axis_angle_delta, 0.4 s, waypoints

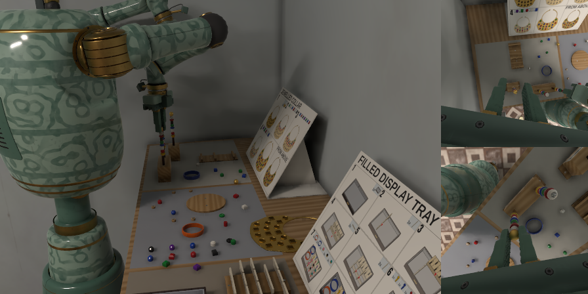R 348 2 187, 0 1 -100, 96 29 0, 15. L 557 124 408, 19 -34 -92, -86 -50 0, 26. Base. Camera -505 -1140 591, 67 67 -32, 70 -71 -4

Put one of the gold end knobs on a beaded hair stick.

right position: 0.0 0.0 0.0; rotation: 0.00 0.00 -1.00 44.0; gripper: 0.7
left position: 0.0 0.0 0.0
base: 0.0 0.0 0.0
